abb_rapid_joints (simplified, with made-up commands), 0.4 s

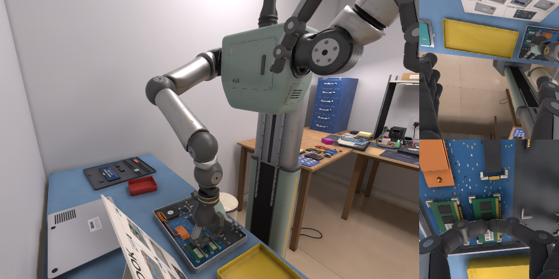R joints 71 -9 -114 77 -66 -11 -1, 377 105 18, -5 0 -100, -100 4 5, 0, tips 0 -11 127, 23 102 129, 0 5 130, -23 102 129. L joints -5 138 22 117 -74 47 -134, 411 364 514, 0 0 -100, 0 -100 0, 126, tips 0 76 145, 23 -74 147, 0 -74 147, -23 -74 147. Torso joints 852. Base. Camera 690 464 482, -62 -73 -28, -77 64 3
T_ROB_R: MoveAbsJ [71.4,-9.0,-113.9,77.0,-65.6,-10.5,-0.6], v10, fine, tool0;
T_ROB_R: g_MoveTo 0.0;
T_ROB_R: Set_thumb [0.0,-10.9,127.3];
T_ROB_R: Set_index [23.0,102.2,129.4];
T_ROB_R: Set_middle [0.0,5.4,129.8];
T_ROB_R: Set_ring [-23.0,102.4,129.2];
T_ROB_L: MoveAbsJ [-4.9,138.2,21.5,116.6,-73.9,47.4,-134.4], v10, fine, tool0;
T_ROB_L: g_MoveTo 126.1;
T_ROB_L: Set_thumb [0.0,75.7,144.9];
T_ROB_L: Set_index [23.0,-74.1,146.5];
T_ROB_L: Set_middle [0.0,-74.1,146.5];
T_ROB_L: Set_ring [-23.0,-74.1,146.5];
Set_torso [851.9];
Set_base [0.0,0.0,0.0];

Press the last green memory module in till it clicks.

T_ROB_R: MoveAbsJ [69.3,-10.0,-115.6,73.1,-63.7,-10.3,-2.9], v40, fine, tool0;
T_ROB_R: Set_thumb [0.0,-7.9,129.3];
T_ROB_R: Set_index [23.0,101.6,129.5];
T_ROB_R: Set_middle [0.0,4.8,130.5];
T_ROB_R: Set_ring [-23.0,102.5,129.2];
T_ROB_L: MoveAbsJ [-5.6,138.5,21.3,115.8,-73.8,47.5,-135.0], v10, fine, tool0;
Set_torso [850.6];
Set_base [-0.1,0.1,0.0];
